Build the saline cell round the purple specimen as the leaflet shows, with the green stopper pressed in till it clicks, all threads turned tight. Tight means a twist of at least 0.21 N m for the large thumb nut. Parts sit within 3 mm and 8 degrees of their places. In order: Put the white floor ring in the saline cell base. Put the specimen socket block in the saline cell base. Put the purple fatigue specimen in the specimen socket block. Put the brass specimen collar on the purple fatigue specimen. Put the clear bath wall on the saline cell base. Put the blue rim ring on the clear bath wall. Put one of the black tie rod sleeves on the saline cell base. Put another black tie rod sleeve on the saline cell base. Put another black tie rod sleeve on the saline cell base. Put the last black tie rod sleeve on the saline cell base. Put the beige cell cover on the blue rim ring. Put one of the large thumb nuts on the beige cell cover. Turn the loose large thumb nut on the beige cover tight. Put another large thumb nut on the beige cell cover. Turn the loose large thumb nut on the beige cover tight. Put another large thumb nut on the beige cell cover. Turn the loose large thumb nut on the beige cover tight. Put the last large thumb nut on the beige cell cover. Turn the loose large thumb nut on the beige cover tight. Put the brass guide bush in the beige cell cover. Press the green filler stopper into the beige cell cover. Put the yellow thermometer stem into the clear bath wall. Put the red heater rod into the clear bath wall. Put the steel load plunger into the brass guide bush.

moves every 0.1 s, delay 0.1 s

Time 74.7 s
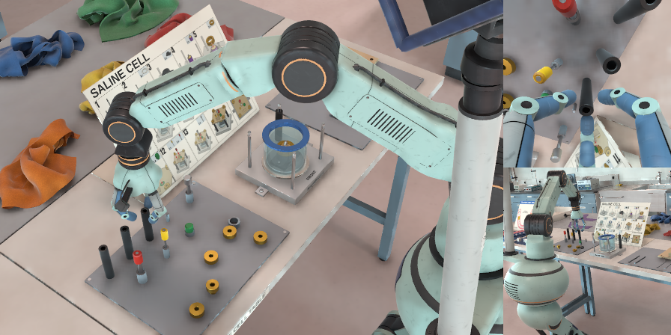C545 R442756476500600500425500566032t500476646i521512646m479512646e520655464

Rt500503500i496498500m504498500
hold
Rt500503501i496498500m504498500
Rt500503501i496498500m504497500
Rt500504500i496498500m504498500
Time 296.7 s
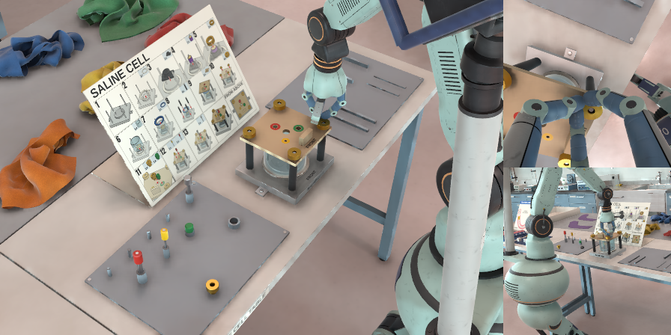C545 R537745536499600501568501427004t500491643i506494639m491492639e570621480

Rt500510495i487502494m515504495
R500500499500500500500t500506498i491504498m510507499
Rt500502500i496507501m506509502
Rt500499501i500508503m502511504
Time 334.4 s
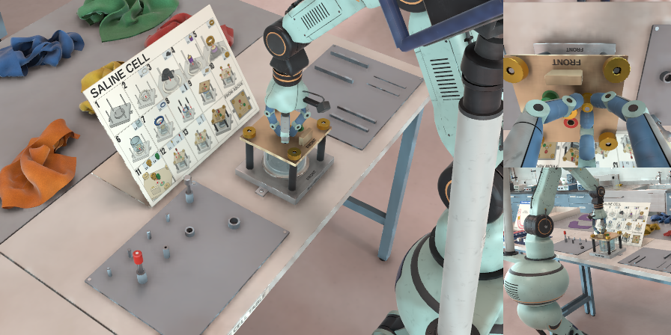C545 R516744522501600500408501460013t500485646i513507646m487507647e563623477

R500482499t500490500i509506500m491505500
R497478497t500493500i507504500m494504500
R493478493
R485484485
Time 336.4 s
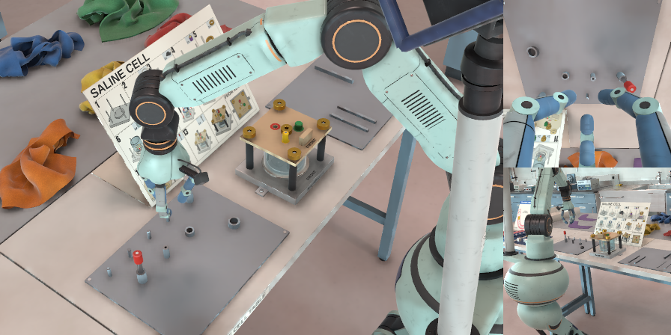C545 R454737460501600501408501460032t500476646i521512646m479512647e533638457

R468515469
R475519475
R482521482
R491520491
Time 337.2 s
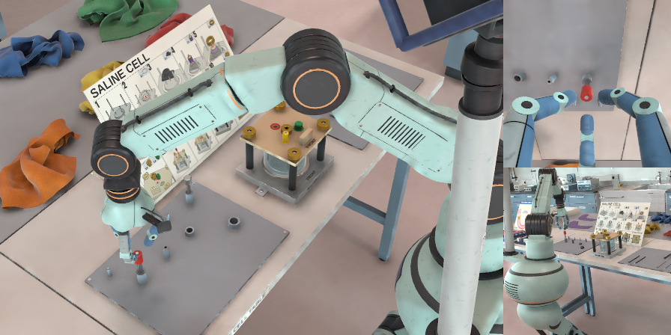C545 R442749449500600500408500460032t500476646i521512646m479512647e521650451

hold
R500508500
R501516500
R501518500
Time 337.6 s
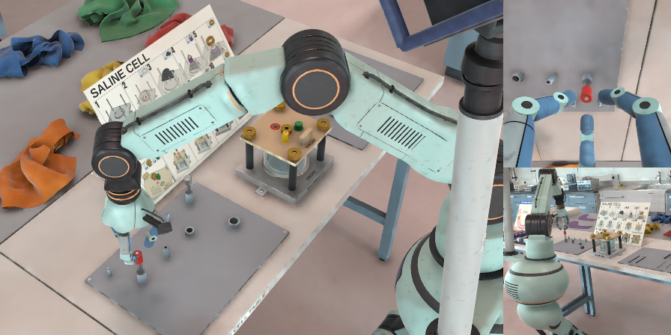C545 R442753449500600500408500460032t500476646i521512646m479512647e520652451

R500514500
R500507500
hold
R500500500
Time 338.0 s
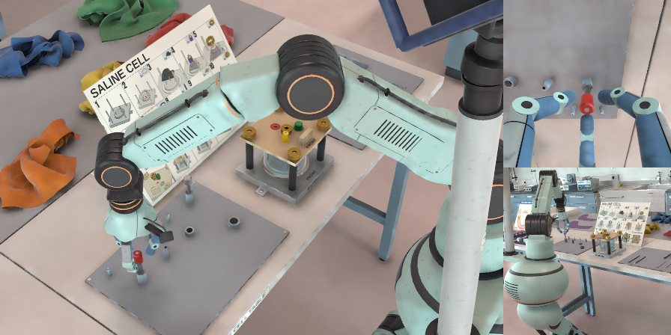C545 R442756449500600500408500460032t500476646i521512646m479512647e519653451

hold
Rt500504500i496498500m504498500
hold
Rt500504500m504498500
Rt500504500i496498500m504497500
Rt500504500i496498500m504497500
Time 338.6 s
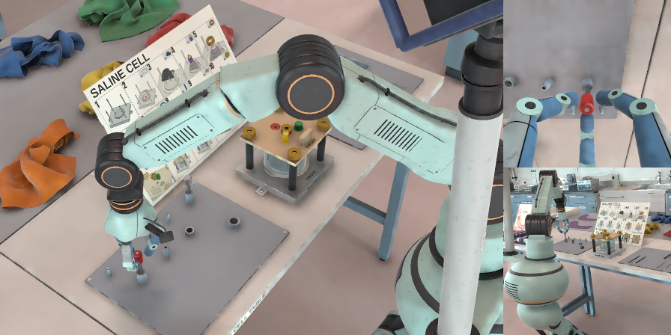C545 R442756449500600500408500460024t500480646i518510646m483510647e519653451

Rt500504500i496498500m504497500
Rt500504500i496498500m505498500
Rt500504500i496498500m505498500
Rt500501500i499499500m502499499
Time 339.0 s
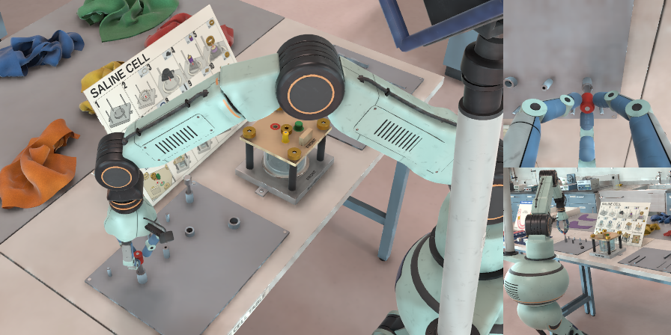C545 R442756449500600500408500460015t500485647i514508647m487508647e519653451

Rt500504497i493496496m508495495
Rt500509495i487492492m514492491
Rt500512494i484491490m516490490
R500498500t500512494
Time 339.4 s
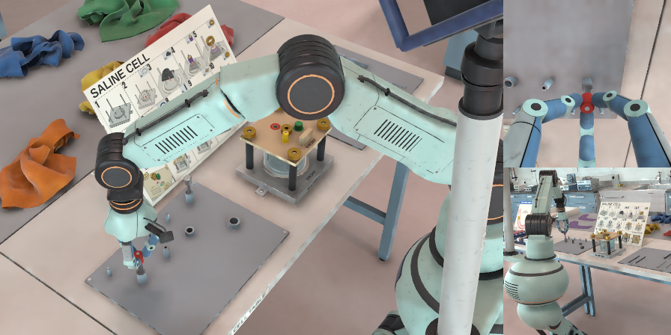C545 R442756449500600500408500460013t500485646i513507646m488506646e519653451

R500490500
R500481500
R501472501m515492491
R503465504
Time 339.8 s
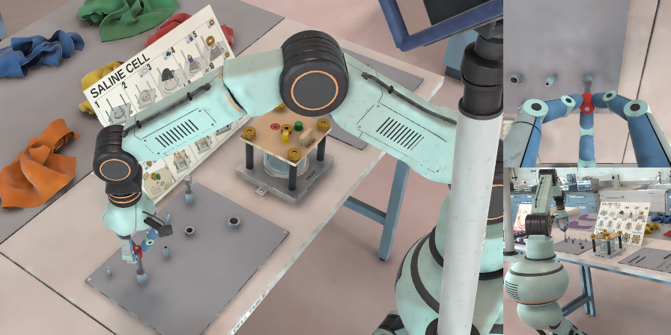C545 R442749449500600500408500460012t500485646i513507646m488506646e522650452

R511463513
R519466522
R525470531
R529477537
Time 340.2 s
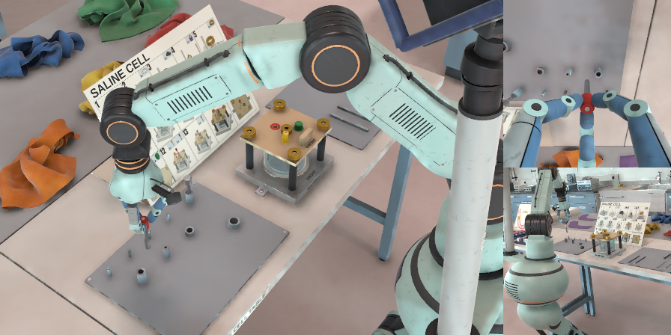C545 R449734457500600500408500460012t500486646i513507646m488506646e531639456

R532482541
R533486541
R533489542
R533491542
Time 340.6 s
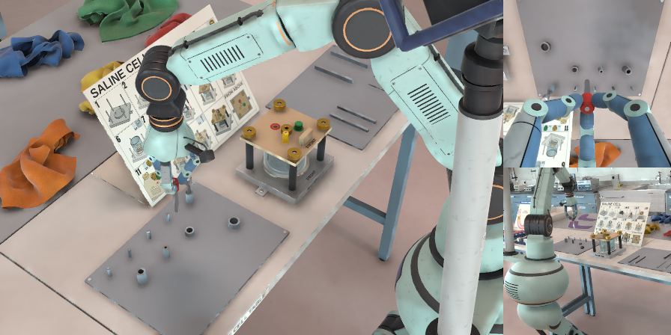C545 R463727475499600500408499460012t500486646i513507646m488506646e543630462

R533493542
R534494542
R534494543
R534495542
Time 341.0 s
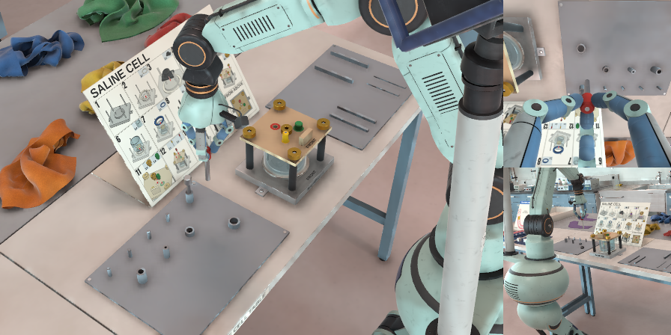C545 R478724494499600500408499460012t500486646i513507646m488506646e554624467

R534496542
R533497542
R533497543
R534498543
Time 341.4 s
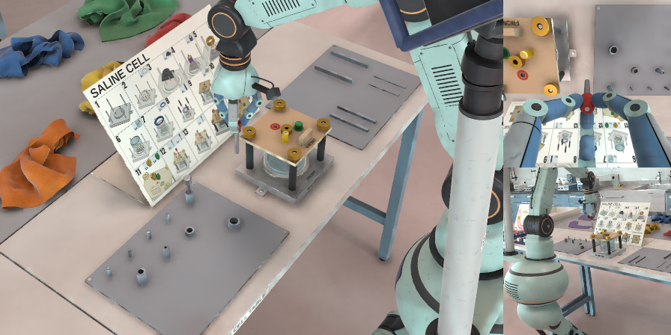C545 R493723512499600500408499460012t500486646i513507646m488506646e561622471

R533499542
R531501539
R528503535
R522506528
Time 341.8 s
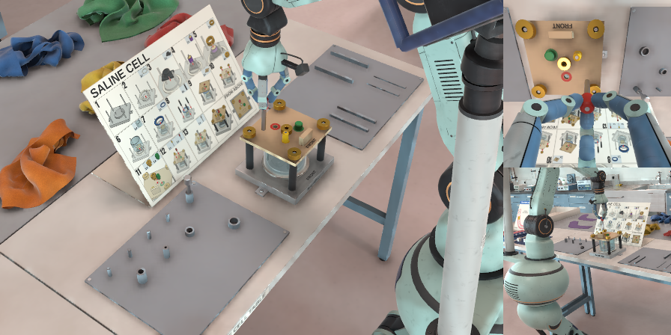C545 R507723529499600500408499460012t500486646i513507646m488506646e565622475

R514510518
R507512509
R502508504
hold
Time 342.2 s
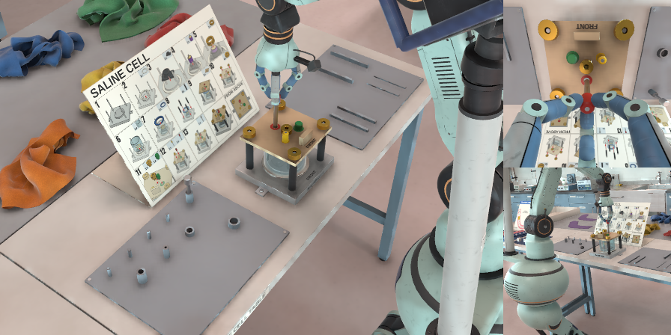C545 R511727534500600500408500460012t500486646i513507646m488506646e565623478

hold
hold
R500501500
R499503500499500499500
R499504500
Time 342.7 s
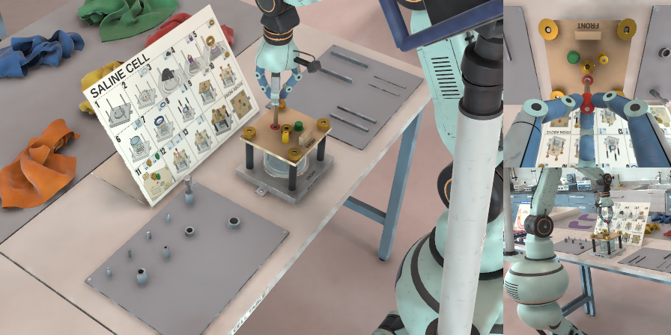C545 R511728535500600500408500460012t500486646i513507646m488506646e564623479

R500504500i484493491m515491491
R500504500
R500504500
R500504500
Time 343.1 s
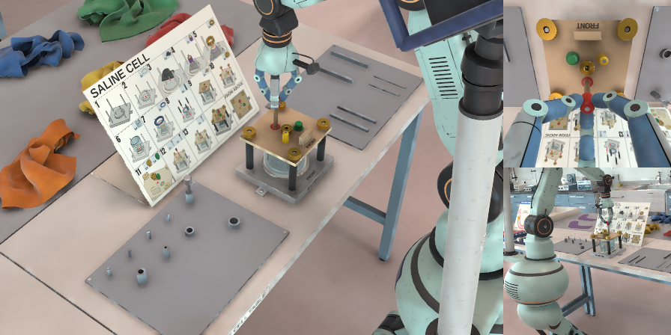C545 R511729535501600499408500460012t500486646i513507646m488506646e563624479

hold
hold
hold
R500506500
R500514500
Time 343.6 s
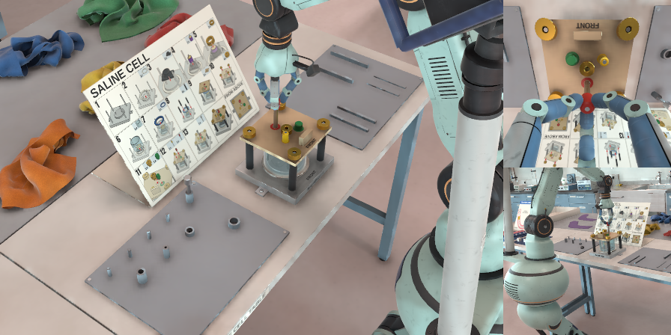C545 R511730535501600499408500460012t500486646i513507646m488506646e563624480

R500520500
R500522500
R500520499
R500517499
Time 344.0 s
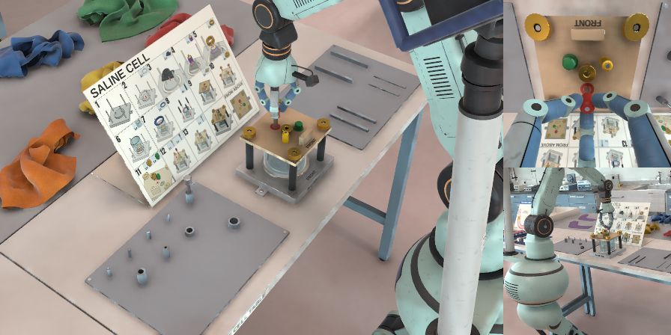C545 R511739535501600499408500460012t500486646i513507646m488506646e560627483

R500513500
R500508500
R500503500
R500501500
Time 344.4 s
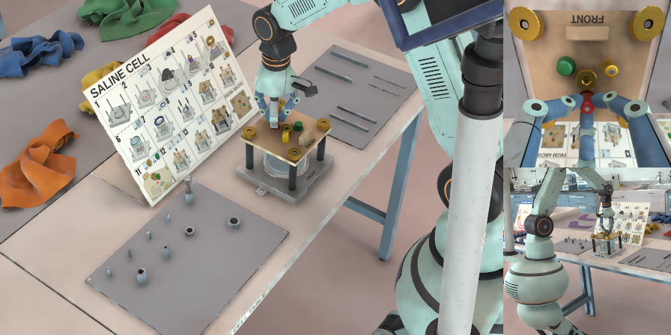C545 R511744534501600499408500460012t500486646i513507646m488506646e559628484

hold
hold
Rt500508496i488494493m511493493
R500499500t500503499i496498498m504498498
R500498500t500499500i501501500m499501500
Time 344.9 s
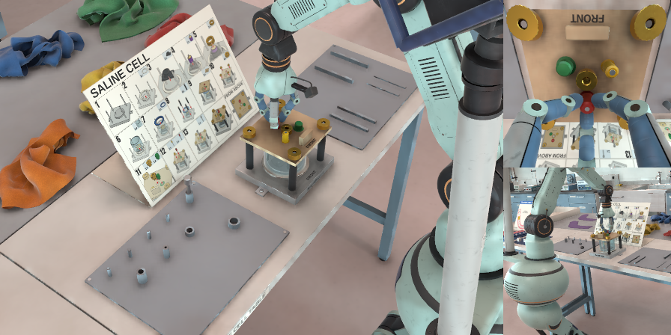C545 R511744534501600499408500460013t500485646i513508646m487506646e559628484

R500497500t500497500i503502500m498502500
R500491500t500495500i504502500m496502500
R500483499t500491500i507504500m492505500
R496477497t500494500i505503500m493504500
